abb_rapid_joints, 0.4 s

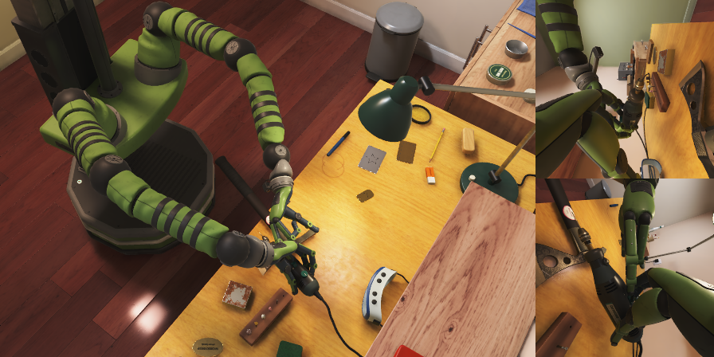R joints 30 59 45 42 -18 51 -105, 905 -398 855, 59 -12 -79, 23 97 2, 46, tips 14 12 148, 23 72 145, 6 73 145. L joints -15 80 39 47 -134 -3 18, 867 -300 866, 84 -28 -46, 14 94 -31, 84, tips 15 28 141, 15 -110 144, 7 -33 81. Torso joints 289. Camera 1060 -940 2118, -24 51 -82, 89 46 2
T_ROB_R: MoveAbsJ [29.8,59.3,45.5,42.3,-18.4,51.0,-105.1], vmax, fine, tool0;
T_ROB_R: g_MoveTo 45.7;
T_ROB_R: Set_thumb [13.7,12.2,148.3];
T_ROB_R: Set_index [23.3,72.4,145.1];
T_ROB_R: Set_middle [6.3,73.5,145.0];
T_ROB_L: MoveAbsJ [-14.8,79.6,39.3,47.4,-134.4,-2.5,18.3], vmax, fine, tool0;
T_ROB_L: g_MoveTo 84.4;
T_ROB_L: Set_thumb [15.1,27.7,140.8];
T_ROB_L: Set_index [15.1,-110.4,144.2];
T_ROB_L: Set_middle [7.0,-33.0,80.7];
Set_torso [288.6];

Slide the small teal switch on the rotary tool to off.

T_ROB_R: MoveAbsJ [30.0,58.9,45.6,42.7,-18.2,51.1,-105.0], vmax, fine, tool0;
T_ROB_R: g_MoveTo 30.7;
T_ROB_R: Set_thumb [16.7,46.0,146.9];
T_ROB_R: Set_index [20.3,45.7,135.1];
T_ROB_R: Set_middle [5.7,57.9,139.9];
T_ROB_L: MoveAbsJ [-8.3,77.5,49.9,60.0,-138.9,7.4,14.7], vmax, fine, tool0;
T_ROB_L: g_MoveTo 84.2;
T_ROB_L: Set_thumb [15.1,27.5,140.9];
T_ROB_L: Set_index [15.4,-109.4,144.4];
T_ROB_L: Set_middle [7.0,-33.0,80.6];
